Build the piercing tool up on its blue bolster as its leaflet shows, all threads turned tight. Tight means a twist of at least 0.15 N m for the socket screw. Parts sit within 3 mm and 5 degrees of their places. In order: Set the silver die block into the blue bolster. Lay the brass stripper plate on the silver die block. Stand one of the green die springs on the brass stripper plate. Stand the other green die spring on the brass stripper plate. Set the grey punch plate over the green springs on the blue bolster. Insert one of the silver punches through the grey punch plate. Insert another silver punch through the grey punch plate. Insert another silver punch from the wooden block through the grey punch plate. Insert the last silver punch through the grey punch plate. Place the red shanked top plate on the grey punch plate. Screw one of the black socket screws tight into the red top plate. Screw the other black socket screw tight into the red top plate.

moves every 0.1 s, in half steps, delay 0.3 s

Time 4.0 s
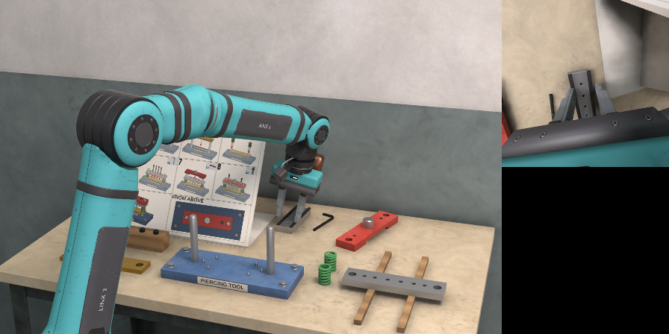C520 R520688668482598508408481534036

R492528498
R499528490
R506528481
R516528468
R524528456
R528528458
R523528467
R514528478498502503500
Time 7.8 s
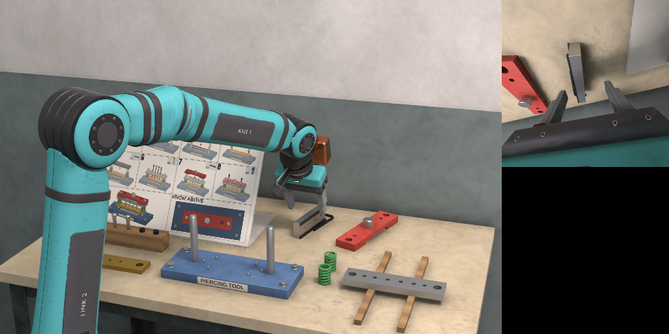C520 R531682668518591538409500542070

R505522487450520529500
R503516490461516522500
R500508491477510512493
hold
R499500497
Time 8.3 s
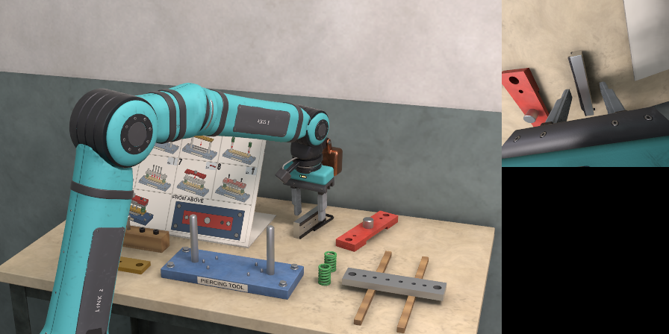C520 R533686666504600507415499553050

R498500499499500502460
R500500500500500500460
R498500499500500500475
hold
hold
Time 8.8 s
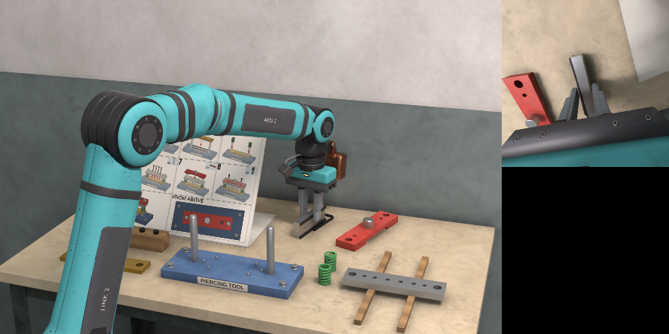C520 R533687665500600500417500556019

hold
R498498499
R498486499
R499466497
R505432491497508496500
R513406477492518489500
R528400454482540479500
R538414427469560469500
R538434407456580464500
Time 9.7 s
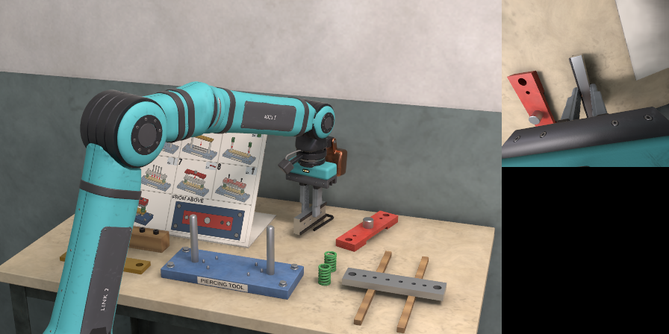C520 R533683665500600500418500557019

R526450395447590464500
R498458396440592469500
R471464399437590477500
R452484414442580486500
R446510429449568492500
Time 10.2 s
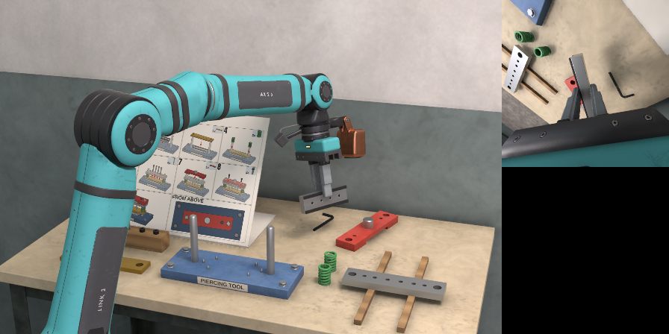C520 R540666650514595474452530583019

R453554449461552497500
R463590464470538500500
R476606477481524501500
R486600488
R491576495
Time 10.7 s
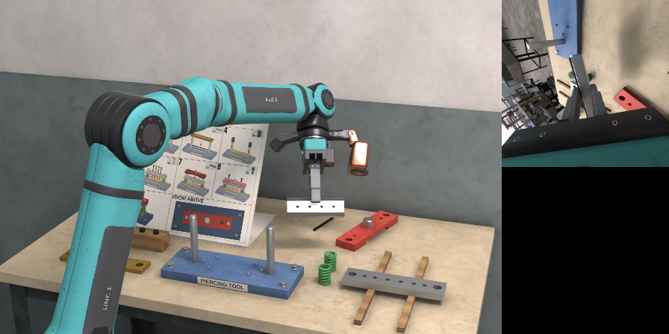C520 R532666633497577436503564577019

R495550497497502501500
R496524500
R498510499
R498502499500500500500
R498498499
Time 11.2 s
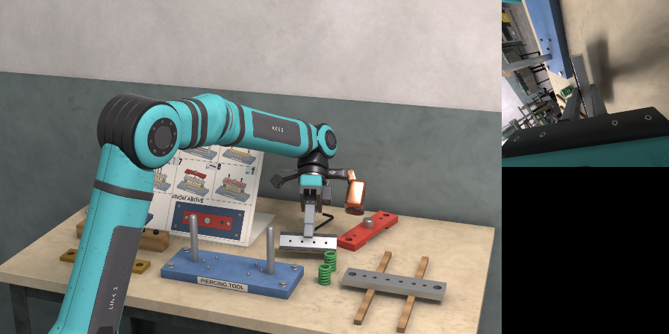C520 R529684630490571430511570570019

hold
hold
R500502500
R500506500
hold
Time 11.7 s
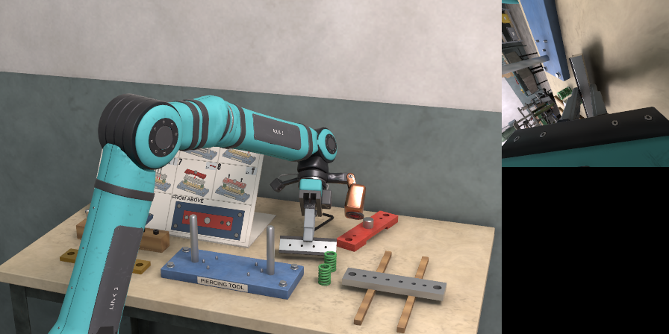C520 R529686630489571431511570570019

R498506499498500499526
hold
hold
hold
hold
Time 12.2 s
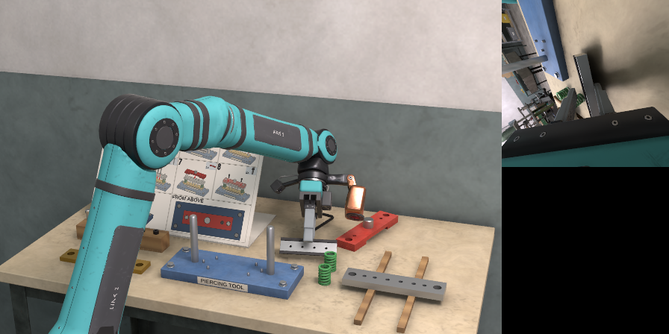C520 R529687630489571430511570570044

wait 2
R497500505
R499500511
R501500519
R501496519
R500488516502500501500
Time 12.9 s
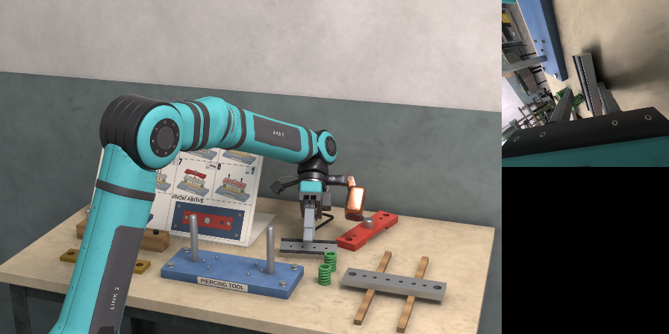C520 R529687630490571430511571570045

R499476511507500499519
R496474503523500496500
R493476496545500493500
R489484491568500489500
R487492490585500483500
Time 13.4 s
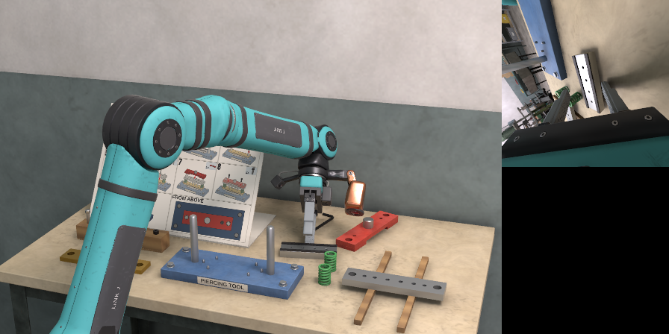C520 R529685634489572432511569571064

R490496492584498471500
R494496494573494456500
R503494495552492440500
R507494495531492432500
R508496498517494441500
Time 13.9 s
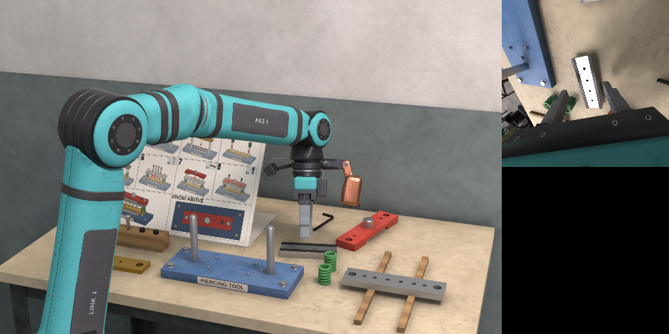C520 R528682632500597474515525595064

R507498499508496456500
R503500499505498475500
R501500498
hold
hold
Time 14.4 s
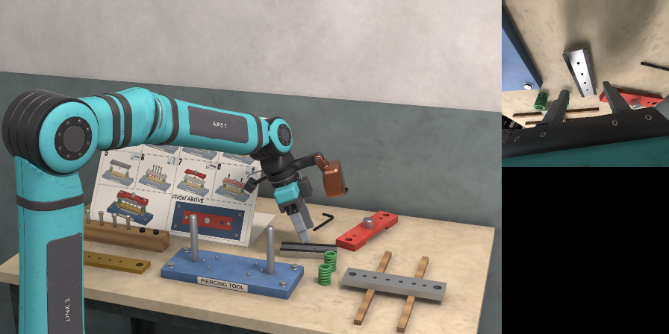C520 R529681632539592493516501599064

hold
R502512497
R505524496
R506540497500498500500
R506548497
R504544497
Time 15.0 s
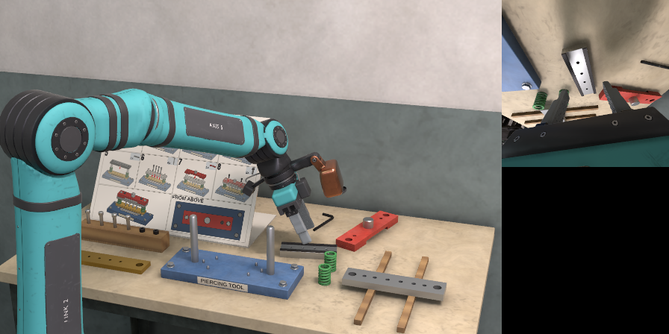C520 R530682632542591494515500599064

R501532498
hold
R499508497498500499460
R499504497498500499460
R499502497500500500460
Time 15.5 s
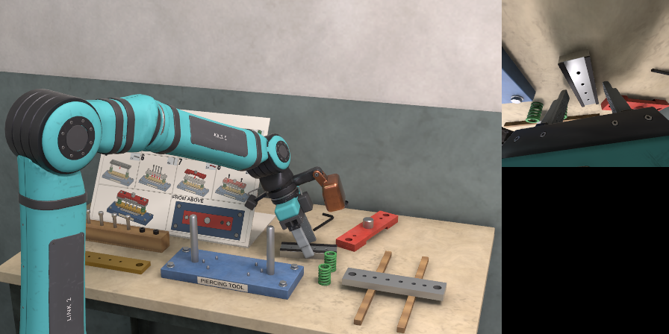C520 R531690631542591494515500599064

R498502499500500500490
R498502499500500500490
R498502499500500500490
R498498499
R498486499
R495466497
R471434491501504498500
R443410482501510498500
R411392476501514498500
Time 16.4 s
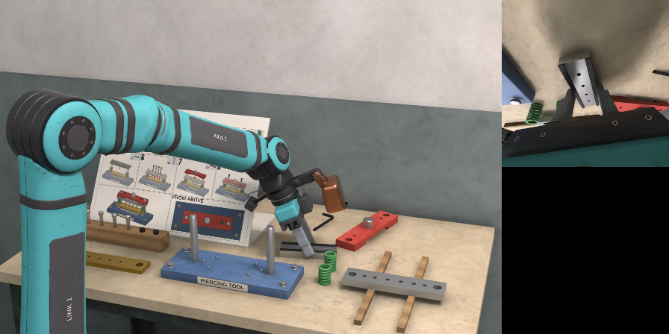C520 R531691631542591494515500599040

R390392471500518500500
R381396468500520500500
R380402465500520500500
R391414469500518500500
R407426474500516500500
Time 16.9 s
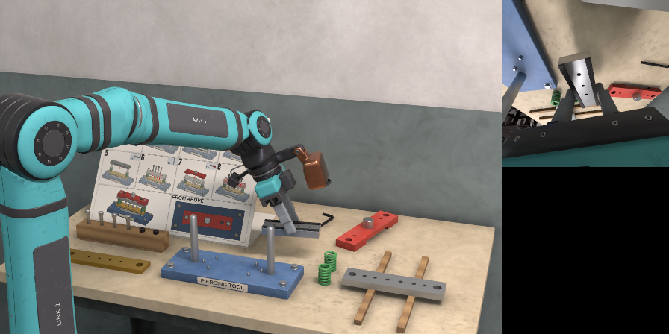C520 R519673628542590491521500598040

R431446480
R453462485500508500500
hold
R489490496
hold
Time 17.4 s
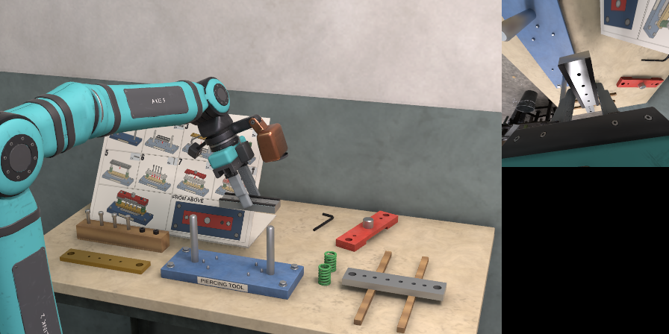C520 R497657622540590486533500594040

hold
hold
R493504484
R486516467
R477540442
R474564428
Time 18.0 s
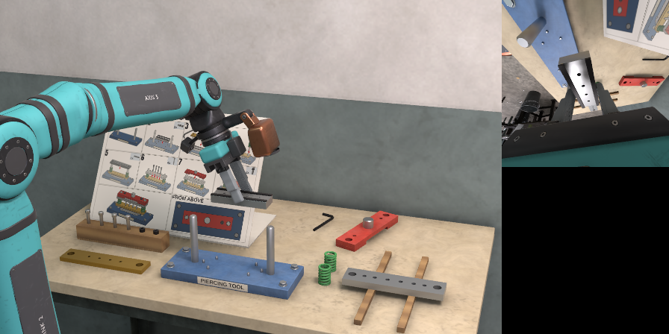C520 R494654621540590485535500594040

R473590433
R479604447
R486602467
R492588482
R495564493
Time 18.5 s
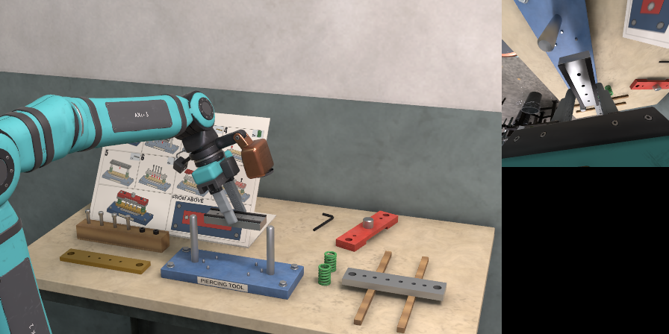C520 R491664611540590485535500594040

R497544498
R498530499
R498524499
hold
hold
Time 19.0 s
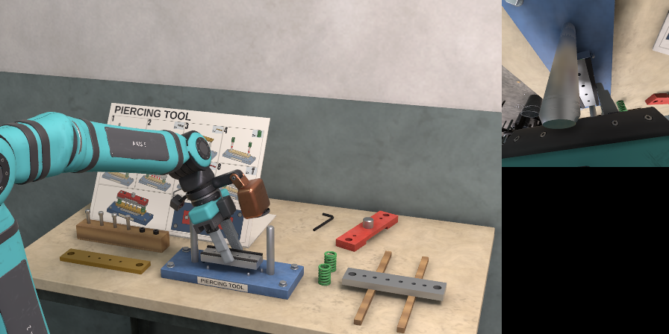C520 R489682607540590485535500594040

hold
R499504497499500502512
hold
hold
R498502499500500500500
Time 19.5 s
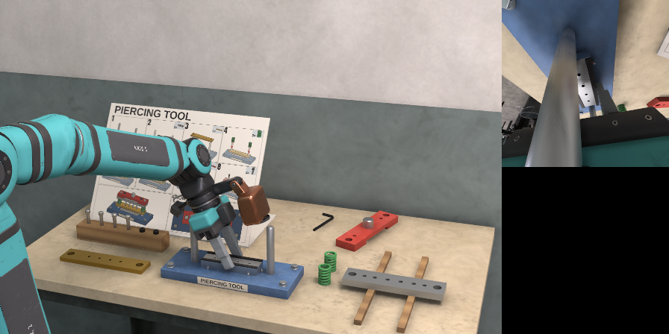C520 R489685607540590485535499594040

R498500499
R498484499
R498464499
R497436496
R491418491
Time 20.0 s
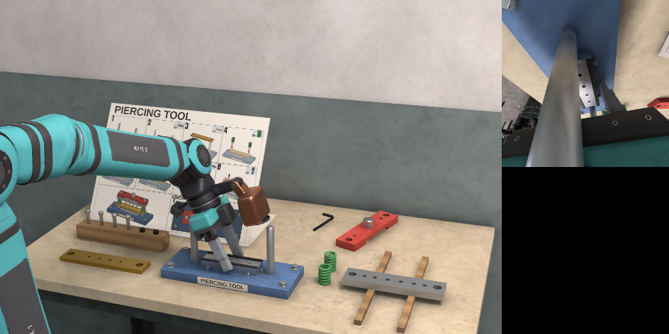C520 R489685607540591485535500594052

R471416475504500497500
R444432453506500497516
R412460435510500494500
R390484430512500495500
R375504453510500499500
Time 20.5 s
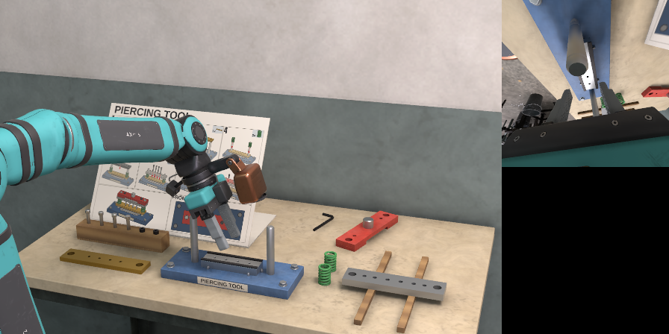C520 R487673606540591486535500594052

R368514486507500504500
R366518524503498506500
R365520549500498509500
R366520572497498510500
R366522588495500513500
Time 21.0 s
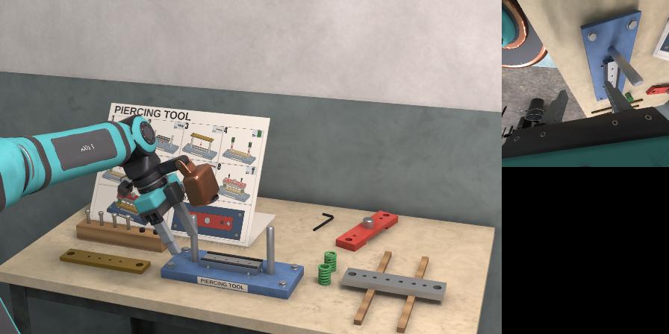C520 R462668596542590492535492593068

R369528596495500513500
R370536599495500513500
R382548590495498513500
R402560574496498511500
R432562552
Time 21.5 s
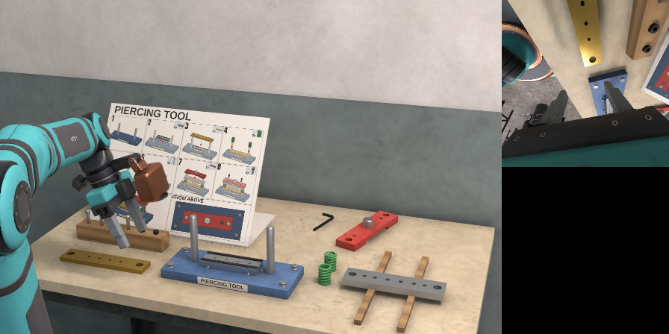C520 R435672612537593491535496594068

R463556530
R483540514
R494522503501500503500
R497510501
hold
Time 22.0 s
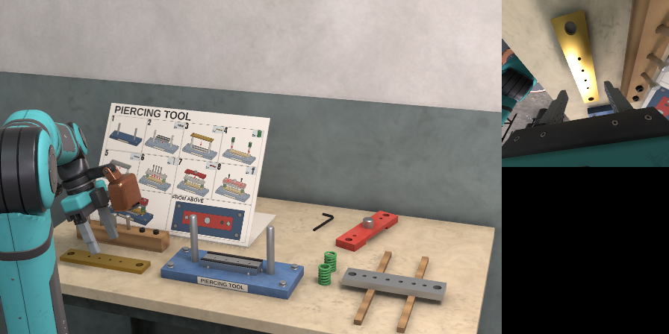C520 R419683624532594489534500594068

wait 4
R500504500
hold
hold
hold
R501518498
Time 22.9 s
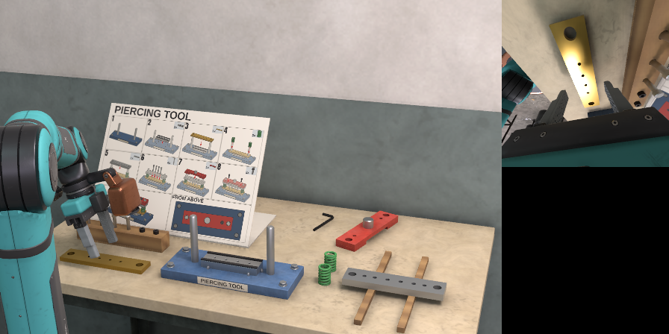C520 R418685624531594489534500594068

R501534498
R501542498
R499538497
R498524499
R498514499500502500460
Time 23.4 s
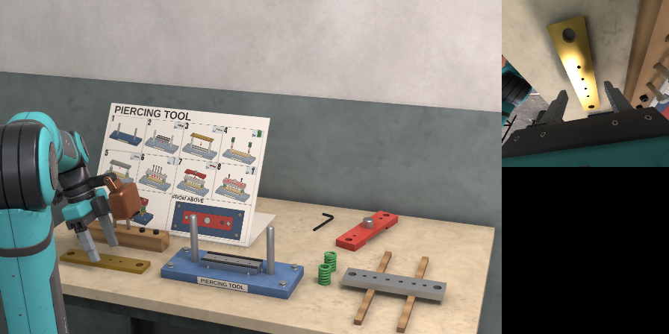C520 R418688625531594489534500594068

R498506499500502500460
R501502498500500500460
R501500498500500500460
R501500498500500500490
R501500498500500500490
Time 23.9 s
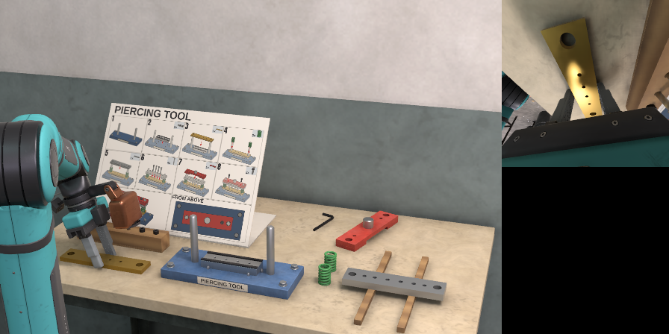C520 R418692624531594489535500594044

R499498497500500500490
R499486497
R502468497
R515438481
R533416461
R556404435
R574412415
R588424403
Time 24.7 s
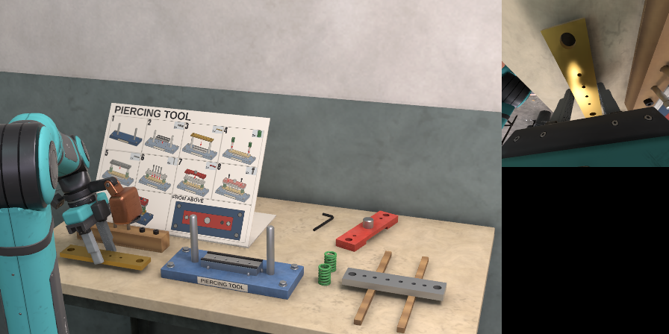C520 R419688624531594489534500594044

R596434400
R608438409
R617438425
R626438454
R635438479
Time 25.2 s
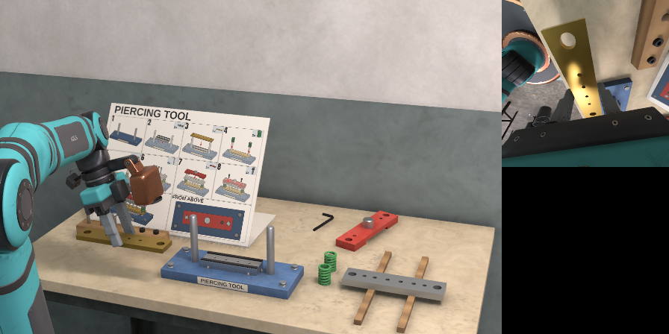C520 R434671607530595489534500594044

R639438509499502497500
R640444528
R635454541
R628468546
R606494540
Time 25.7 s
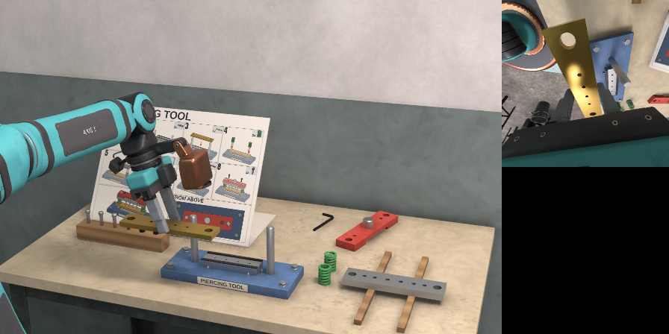C520 R461659598530595489534500594044

R581518531
R548530517
R523530508
R507520504
R502510501
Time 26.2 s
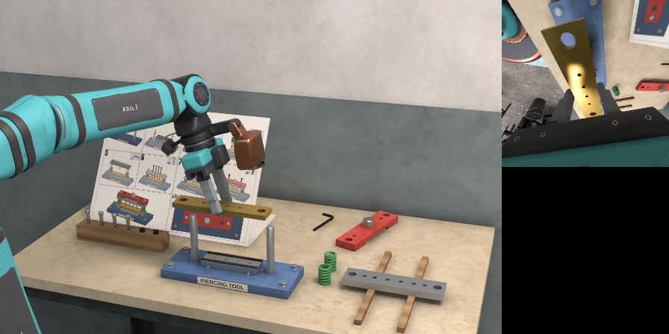C520 R485654606530595488535500594044

hold
hold
R498498499
hold
R498502499
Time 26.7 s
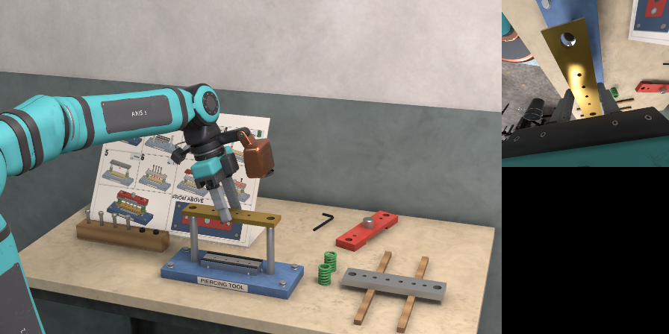C520 R488658607531595489535500594044

R498508499
R498514499
R498518499
R500518500
R500516500
R498512499
hold
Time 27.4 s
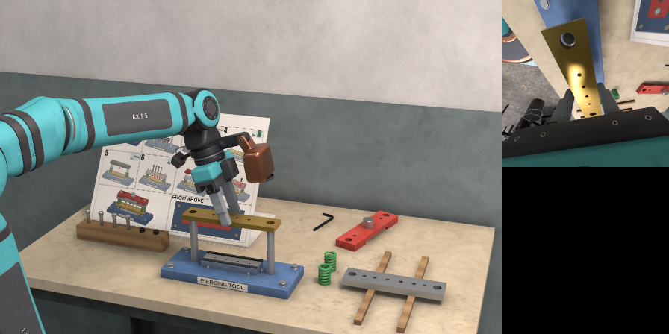C520 R488661607531595489535500594044

hold
hold
R498510499
R498522499
R498540499
R498550499
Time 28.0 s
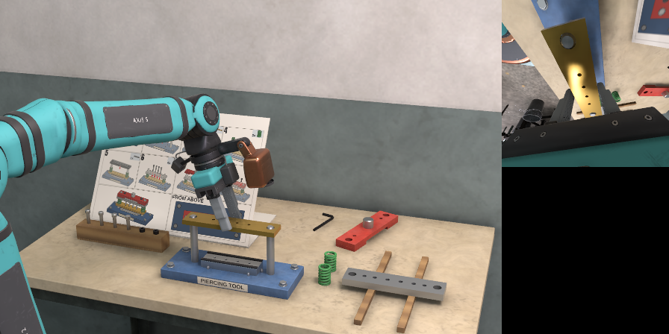C520 R488664607531595489535500594044

R498560499
R498560499
R498554499
R498542499
R498532499
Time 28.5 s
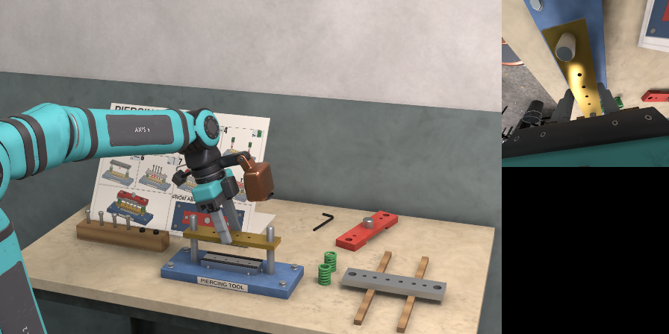C520 R488672607531594488535500594044

R498522499
hold
hold
hold
R501504498500500500512
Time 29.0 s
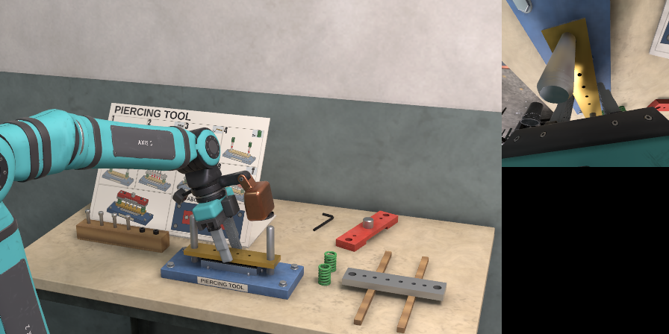C520 R488682607531594488535500594044

hold
hold
hold
R498500499
R498486499
